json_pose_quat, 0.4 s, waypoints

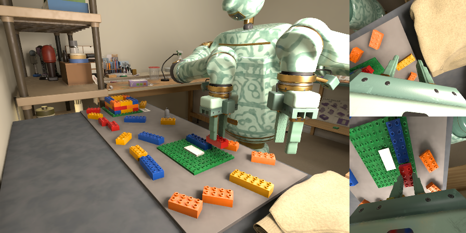R 431 179 78, -1 0 -100, -100 -2 1, 24. L 424 378 126, 0 0 -100, 59 81 0, 48. Base. Camera 868 601 323, -53 -79 -30, -83 55 0
{"right": {"position": [0.431, 0.179, 0.078], "rotation": [0.005, 0.715, -0.699, -0.003], "gripper": 0.024}, "left": {"position": [0.424, 0.378, 0.126], "rotation": [0.001, -0.311, -0.950, -0.001], "gripper": 0.048}, "base": [0.000, 0.000, 0.000]}

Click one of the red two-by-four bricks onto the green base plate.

{"right": {"position": [0.433, 0.182, 0.075], "rotation": [0.001, 0.714, -0.700, -0.005], "gripper": 0.000}, "left": {"position": [0.424, 0.377, 0.127]}}
